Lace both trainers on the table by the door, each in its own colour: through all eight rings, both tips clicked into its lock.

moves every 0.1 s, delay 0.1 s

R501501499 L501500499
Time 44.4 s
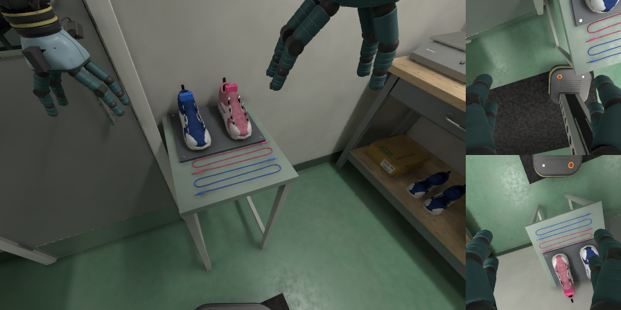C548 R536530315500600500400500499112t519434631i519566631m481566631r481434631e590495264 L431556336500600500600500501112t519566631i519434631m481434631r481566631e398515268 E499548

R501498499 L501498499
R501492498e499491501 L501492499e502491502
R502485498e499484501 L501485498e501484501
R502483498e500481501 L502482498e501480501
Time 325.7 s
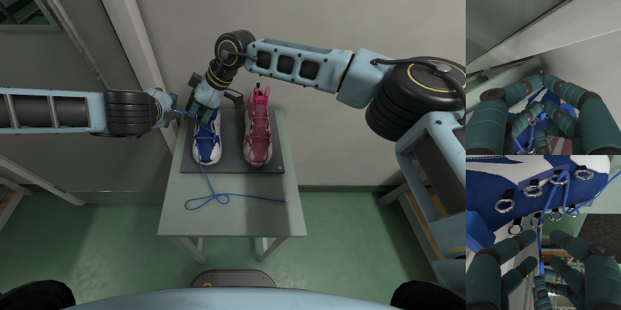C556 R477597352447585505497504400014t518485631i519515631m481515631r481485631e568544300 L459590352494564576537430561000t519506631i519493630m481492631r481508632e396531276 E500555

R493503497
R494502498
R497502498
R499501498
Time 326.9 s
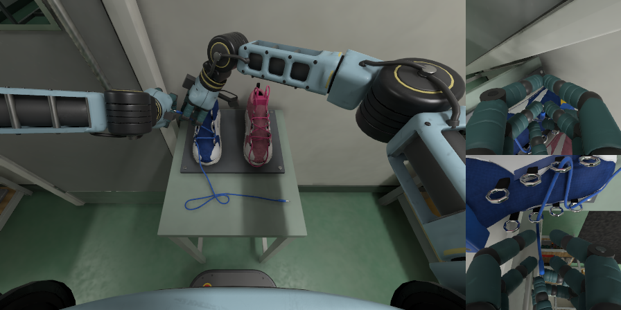C556 R474597352448585505497505400014t518485631i519515631m481515631r481485631e565544301 L459590352494564576537430561000t519506631i519493630m481492631r481508632e396531276 E500555

hold
hold
R501501499502497500500t500505500i500495500m500495500r500505500 Li500503499
R501501501504494500500
Rt500505500i500495500m500495500
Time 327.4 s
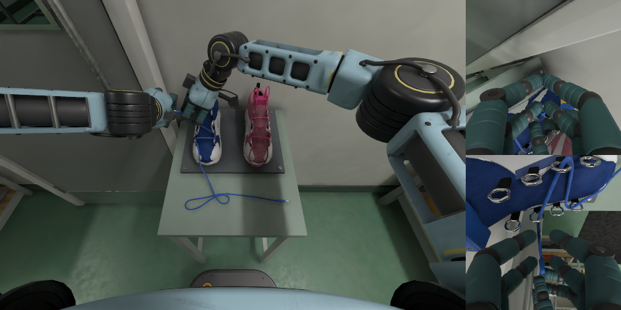C556 R474597352447585505499506400010t518487631i519513631m481513631r481486631e565545301 L459590352494564576537430561000t519506631i519493630m481492631r481508632e396531276 E500555

Rt500505500i500495500m500495500r500505500
R502500498501499500500t500505500i500495500m500495500r500505500
Rt500505500i500495500m500499500r500499500
Rt500501499i500498499m500496498r500503498
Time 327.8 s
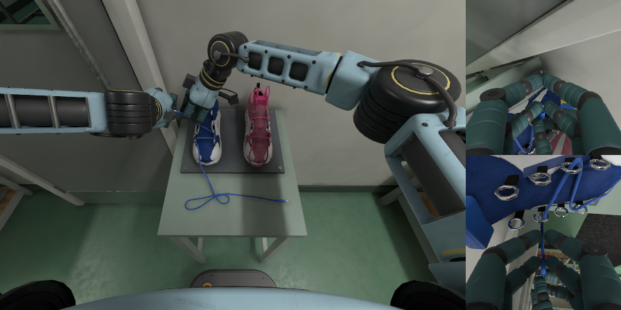C556 R474597353447585505503508400000t518493631i519507631m481510632r481490632e565545301 L459590352494564576537430561000t519506631i519492630m481492631r481508632e396531276 E500555

Rt500503498i500494497m500491496r500509496
Rt500502498i500496497m500494497r500506497
Rt500502499i500497498m500495498r500506498
Rt500504499i500494498m500492497r500508497
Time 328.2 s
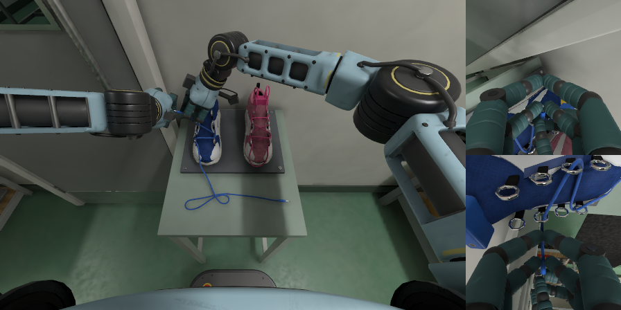C556 R474598353447585505503508400000t518494631i519506630m481509631r481490631e565545301 L459590352494564576537430561000t519506631i519492630m481492631r481508632e396531276 E500555

Rt500505498i500492497m500489496r500511496
Lt500501499i500501499m500503498r500497498
Rt500505498i500492496 Lt500505500i500497500m500498499r500502499
Rm500489495 Lt500508501i500494501m500495500r500506500
Rt500505498 Li500494501m500495500r500506500
Ri500492496 Lm500496500r500505500
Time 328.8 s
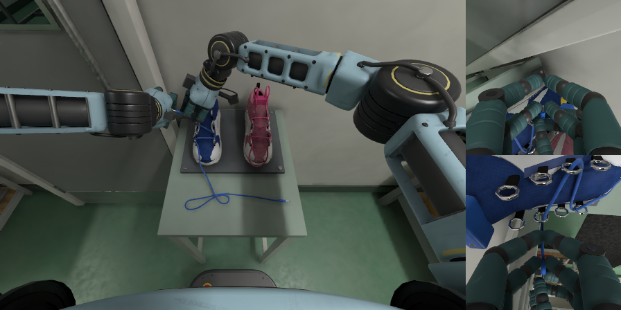C556 R474598353447585505503508400000t518494630i519506630m481509631r481490631e565545301 L459590352494564576537430561006t519511631i519489631m481489631r481511631e396531276 E500555

hold
Lr500501500
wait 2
L501500497
L499498495
L497495493
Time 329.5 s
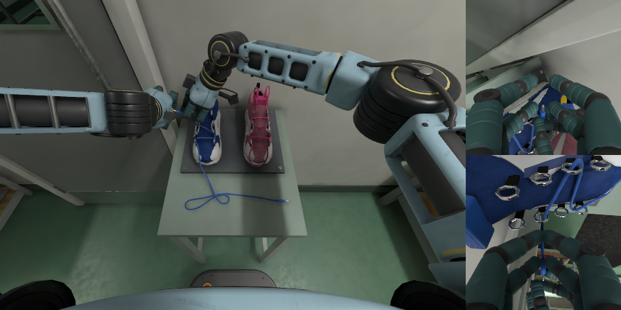C556 R474598353447585505503508400000t518494630i519506630m481509631r481490631e565545301 L459590352494564576537430561011t519514631i519486631m481486631r481514631e396531276 E500555

L490493488499501497500
R501499497 L484492484497502494500
R496493496501501501500 L478494483496504490500
R490485496501502501500 L476498484494505486500
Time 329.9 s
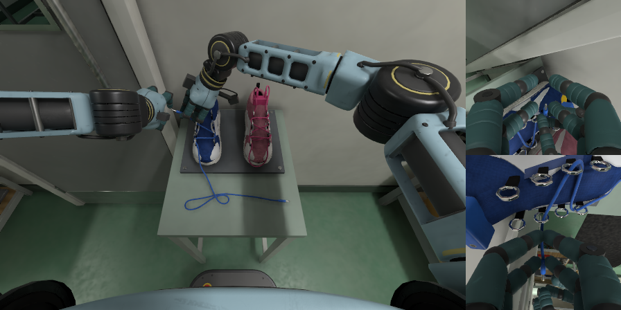C556 R474597353447585505503508400000t518494630i519506630m481509631r481490631e564545300 L455588348498566575535430562011t519514631i519486631m481486631r481514631e389533267 E500555

R484476496501503502500 L477503490494506484500
R479469495501503503500 L481507496493506483500
R477465495501503503500 L484510501493506483500
R477465495501503504500 L486511503494506483500
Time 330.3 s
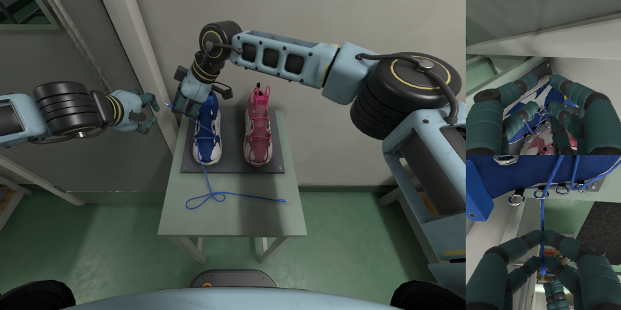C556 R468589352445583508500509400000t518494630i519506630m481509631r481490631e560540300 L448589345516570569526429566011t519514631i519486631m481486631r481514631e381541254 E500555

R477465495501503504500 L488509503495505485500
R477464494502504504500 L490507502496504488500
R477463493502504503500 L494505500497502492500
R483464493501504502500
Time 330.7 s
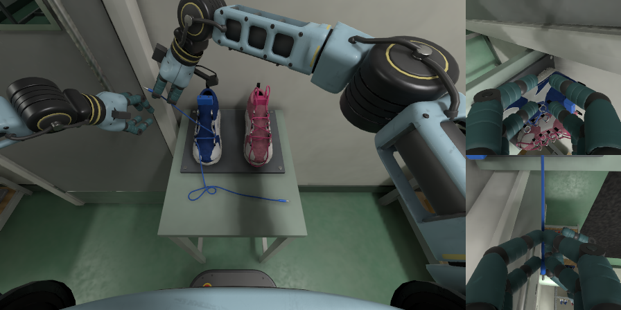C556 R459576352442581511495510401000t518494630i519506630m481509631r481490631e554535299 L444592347533570563518430569011t519514631i519486631m481486631r481514631e380544248 E500555

R505470495501505498500
R531479496501507494500
R552490497500508490500 L502500498
R561497498499507488500
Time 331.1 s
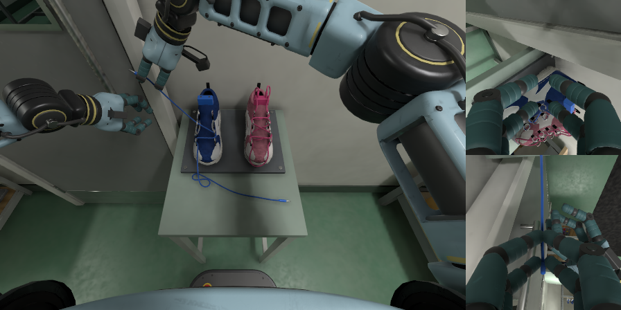C556 R462566351446583516489512401000t518494630i519506630m481509631r481490631e558528298 L444592347534570563516430570011t519514631i519486631m481486631r481514631e380544248 E500555

R564502498499507487500
R564505498499506486500
R563511498499506487500
R562518499498506488500
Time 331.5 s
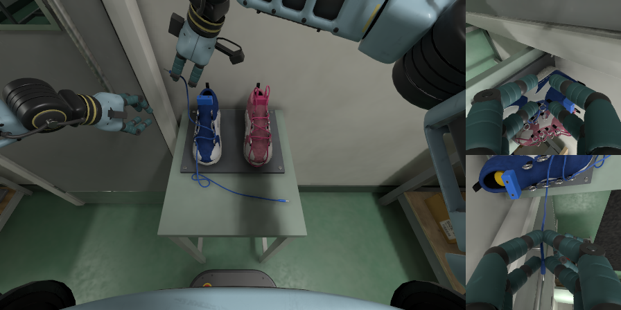C556 R483567351461590519482513402000t518494630i519506630m481509631r481490631e571524296 L444592347534570563516430570011t519514631i519486631m481486631r481514631e379544248 E500555

R559526501498507489500e524504498
R556532501498507490500 L503500498500501500500
R551537502499506491500 L512500500499501498500
R543540503500504492500 L524499502498502496500
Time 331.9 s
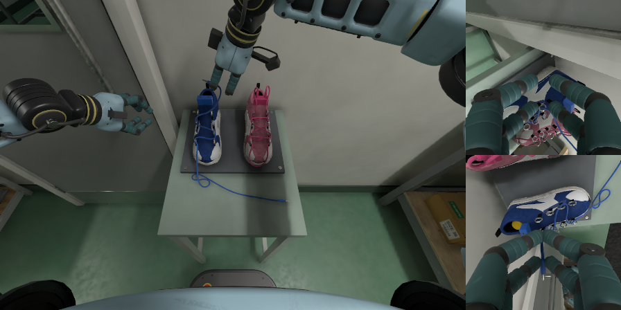C556 R503576352473594520476514404000t518494630i519506630m481509631r481490631e583525294 L444592347535570562516430569011t519514631i519486631m481486631r481514631e379544249 E500555

R527541506504502496500 L538498504497503493500
R510541510507499499500 L548497506497504490500
R497539511510497501500 L554497506496504489500
R489538511511495502500 L556497507496504489500
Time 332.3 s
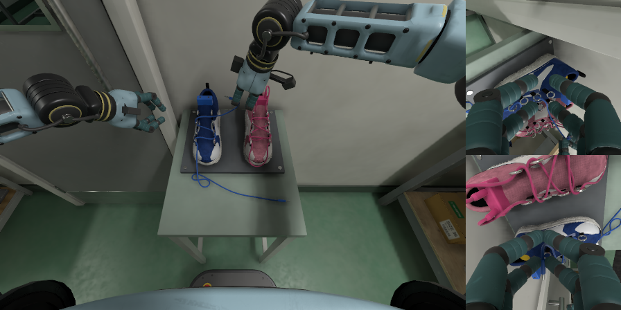C556 R511590355478594525475520405000t518494630i519506630m481509631r481490631e586530295 L457592349543569559513431571011t519514631i519486631m481486631r481514631e383540259 E500555

R487535510512494503500 L557497506496504489500
R486532510513492504500 L556497506496504488500e530492545
R488526509514489504500 L553500506495504488500
R490520507515486504500 L548504506495505487500
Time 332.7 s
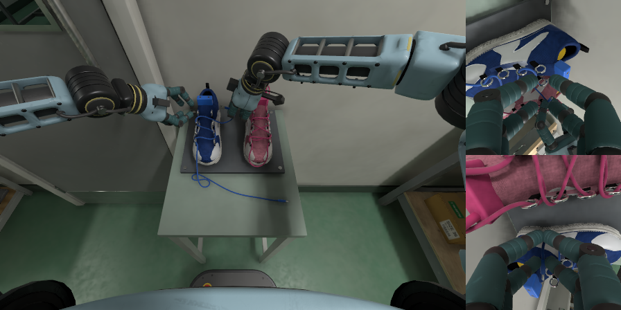C556 R507602360473589536482532407000t518494630i519506630m481509631r481490631e585535296 L477590352555565552507434575011t519514631i519486631m481486631r481514631e391537272 E500555

R492514505516484504500 L534511505495505487500
R493510504516483503500 L519517504496505488500
R493508503514485503500 L508518503497503490500
R494507502511488502500 L502516502498502492500
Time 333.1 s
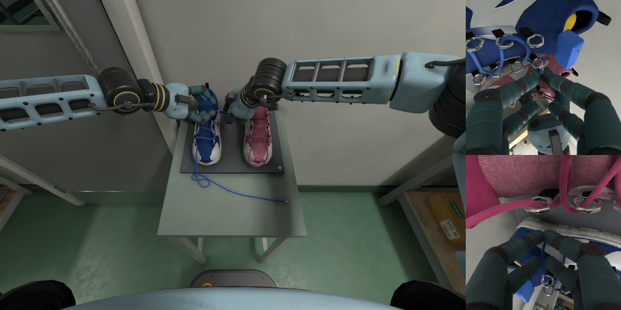C556 R503606363461580546498548413000t518494630i519506630m481509631r481490631e587539296 L488594355567559545502438579011t519514631i519486631m481486631r481514631e395542278 E500555

R497504500507493501500 L501510500499501495500
hold
R501501497
hold
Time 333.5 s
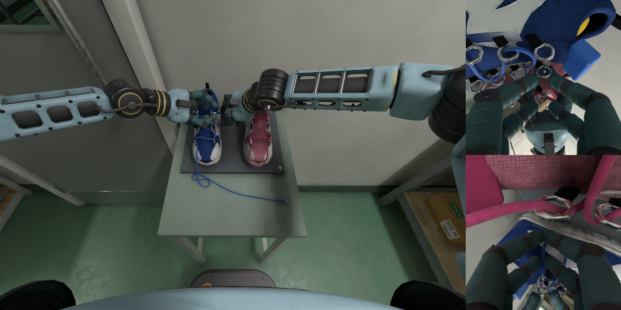C556 R502607364456576548504555417000t518494630i519506630m481509631r481490631e588541296 L488597356571556543500440580011t519514631i519486631m481486631r481514631e395545278 E500555

hold
R499501497500499501500 L501501498
R498501496499499502500
R496500495 L501502499
R494498495500500501500
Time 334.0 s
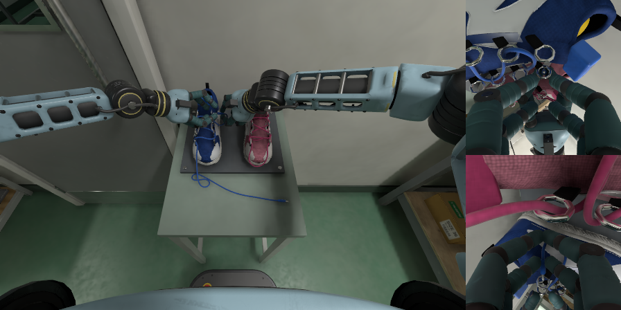C556 R501608364455576547504555416000t518494630i519506630m481509631r481490631e588541296 L488597356571556543500439580011t519514631i519486631m481486631r481514631e395546278 E500555

R493497495 L501502498
R492497495 L501502498
R492497494e488500504 L501502499
R492498494 L501502499
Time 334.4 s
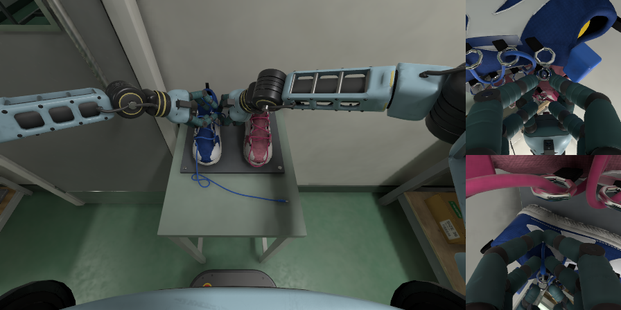C556 R499607363454575548504555417000t518494630i519506630m481509631r481490631e587541296 L488598356571556543500439580011t519514631i519486631m481486631r481514631e395546279 E500555

R494498495 L501502499
R495499495 L501502499
hold
hold
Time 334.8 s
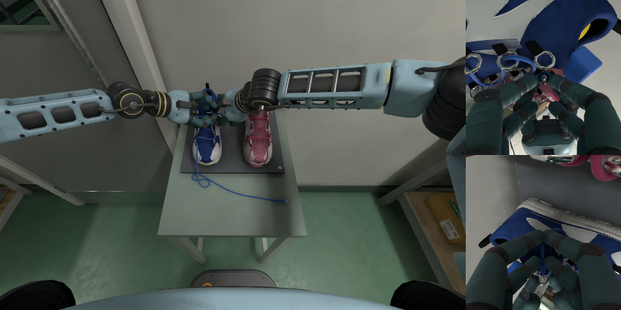C556 R496606362454575548504555417000t518494630i519506630m481509631r481490631e585540297 L488599357571556543500439580011t519514631i519486631m481486631r481514631e396547279 E500555

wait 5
R500501497
hold
hold
R501501497
hold
Lt500494500i500506500m500505500r500495500
hold
L502500497t500494500r500495500
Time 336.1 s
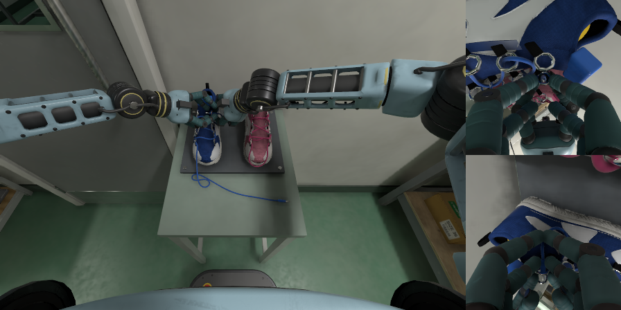C556 R496606362454575548504555417000t518494630i519506630m481509631r481490631e585540297 L488599357571556543500439580007t519511632i519488631m481488631r481512631e396547279 E500555

Lt500494500i500506500m500505500r500495500
Lt500499500i500501500m500505500r500495500
Lm500505500r500495500
Lt500496498i500505498m500502499r500498499
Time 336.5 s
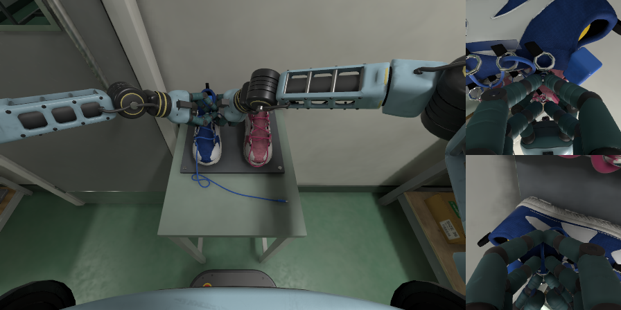C556 R496606362454575548504555417000t518494630i519506630m481509631r481490631e585540297 L488599357571556543500439580001t519508632i519491632m481493631r481507631e396546279 E500555

Lt500493498i500508497m500504498r500495498
Lr500496497
hold
Lt500496499i500506498m500503499r500497499
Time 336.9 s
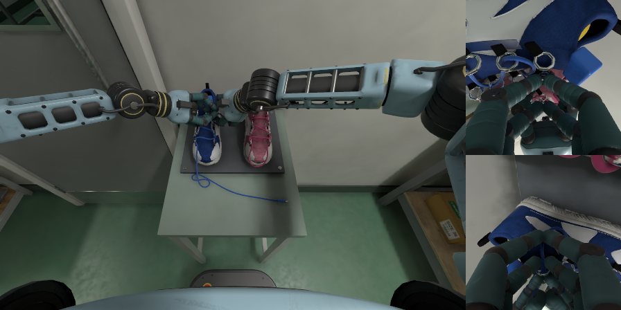C556 R496606362454575548504555417000t518494630i519506630m481509631r481490631e585540297 L488599357571556543500439580000t519506632i519491632m481493631r481506631e396546279 E500555

Lt500499499i500502499m500501500r500499500
Lt500501500i500499500m500499500r500501501
Lt500504500i500497500m500497500r500503500
Lt500505500i500495500m500494500r500505500
Lt500508499i500494499m500494500r500506500
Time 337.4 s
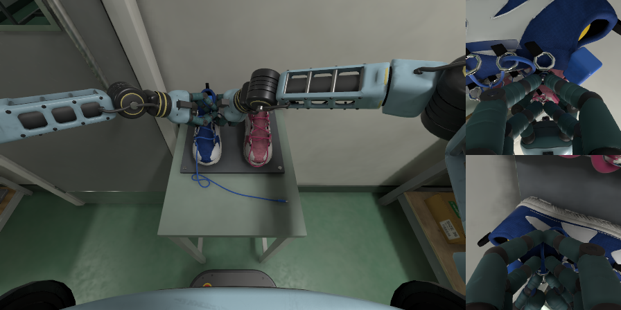C556 R496606362454575548504555417000t518494630i519506630m481509631r481490631e585540297 L488599357571556543500439580005t519510632i519489632m481491631r481509631e396546279 E500555

Lt500505499i500497499r500505500
hold
hold
Lt500499500
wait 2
R501501497500498502500
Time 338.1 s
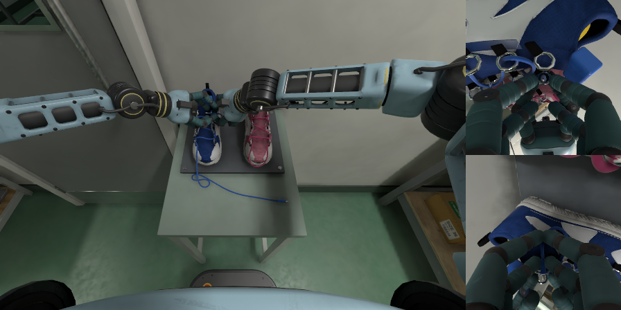C556 R496606362454575548504555417000t518494630i519506630m481509631r481490631e585540297 L488599357571556543500439580012t519514631i519486631m481486631r481514631e396547279 E500555

R501502497500497503500
R501502497500497503500
R501501497500499502500
hold
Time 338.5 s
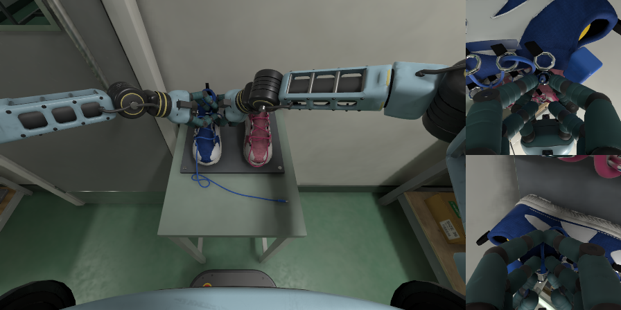C556 R496606362451574546504555417000t518494630i519506630m481509631r481490631e586541296 L488599357571556543500439580012t519514631i519486631m481486631r481514631e395547279 E500555

hold
hold
R501501497500499501500
hold
hold
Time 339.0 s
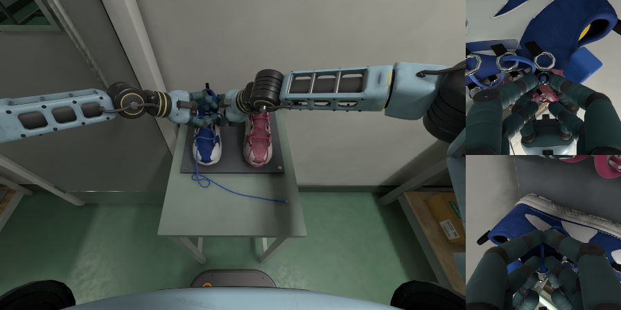C556 R496606362450573546504555417000t518494630i519506630m481509631r481490631e587541296 L488599357571556543500439580012t519514631i519486631m481486631r481514631e396547279 E500555

hold
L502501496501499500500t500495500i500505500m500505500r500494500
L502501496501499499500
Lt500495500i500505500m500505500r500494500
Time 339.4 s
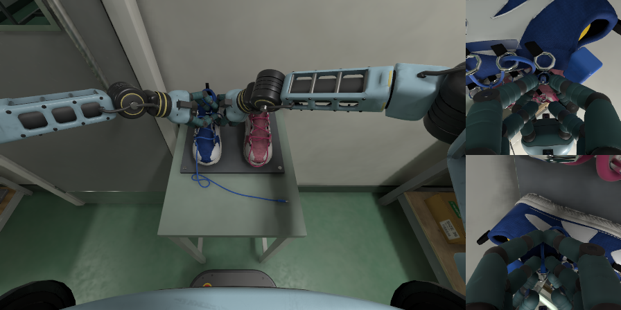C556 R496606362449573546504555417000t518494630i519506630m481509631r481490631e587541296 L488599357571556543499439579008t519512631i519487631m481488631r481512632e396546279 E500555

Lt500495500i500505500m500505500r500494500
Lt500494500i500505500m500505500r500494500
Lt500499500i500501500m500505500r500494500
Lt500497499i500503499m500503499r500497499
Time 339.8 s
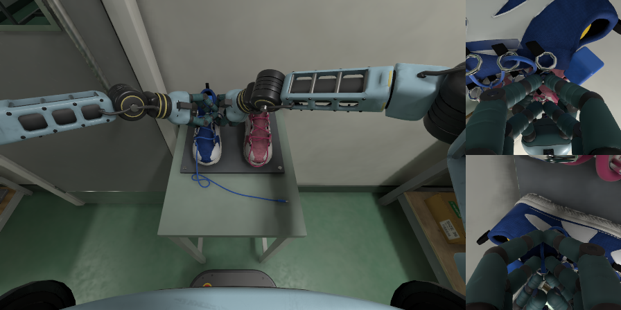C556 R496606362449573546504555417000t518494630i519506630m481509631r481490631e587541296 L488599357571555544499439579000t519507632i519491632m481493632r481506632e395547279 E500555

Lt500496498i500507497m500506497r500494497
hold
Lt500494498i500508497m500507497r500493497
hold
hold
